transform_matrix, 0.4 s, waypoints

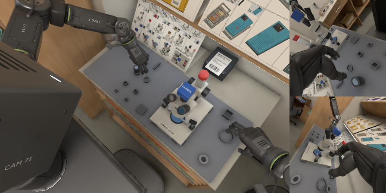R 407 -232 269, 9 25 -96, 37 89 26, 52, tips 13 7 104, 20 72 105, 5 72 105, -9 34 55, -18 33 50. L 462 241 130, 10 3 -99, 15 99 5, 52, tips 13 -7 104, 20 -71 105, 5 -71 106, -8 -34 55, -18 -33 49. Base. Camera 144 -141 883, 28 32 -91, 68 -73 -5
right matrix: -0.925 0.368 0.095 0.407 0.380 0.891 0.246 -0.232 0.006 0.264 -0.965 0.269; gripper: 0.052; thumb: 0.013 0.007 0.104; index: 0.020 0.072 0.105; middle: 0.005 0.072 0.105; ring: -0.009 0.034 0.055; little: -0.018 0.033 0.050
left matrix: -0.983 0.154 0.104 0.462 0.158 0.987 0.034 0.241 -0.097 0.049 -0.994 0.130; gripper: 0.052; thumb: 0.013 -0.007 0.104; index: 0.020 -0.071 0.105; middle: 0.005 -0.071 0.106; ring: -0.008 -0.034 0.055; little: -0.018 -0.033 0.049
base: 0.000 0.000 0.000

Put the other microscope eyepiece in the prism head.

right matrix: -0.925 0.368 0.094 0.407 0.380 0.892 0.247 -0.232 0.007 0.264 -0.964 0.269
left matrix: -1.000 -0.008 0.002 0.482 -0.008 1.000 0.000 0.286 -0.002 0.000 -1.000 0.083; thumb: 0.013 -0.006 0.104; ring: -0.009 -0.034 0.055
